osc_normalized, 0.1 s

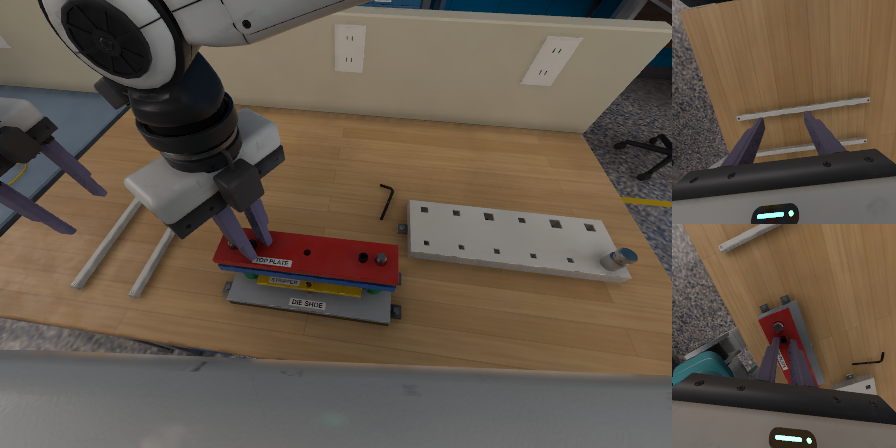R 315 122 136, 0 0 -100, 81 -59 0, 18. L 400 461 88, 0 0 -100, 99 -10 0, 73. Camera 141 3 449, 56 2 -83, 4 -100 0

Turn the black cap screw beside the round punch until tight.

[0.006, -0.001, 0.001, 0.000, -0.002, 0.339, 0.72, 0.000, 0.000, 0.000, 0.000, 0.000, 0.000, -0.14]
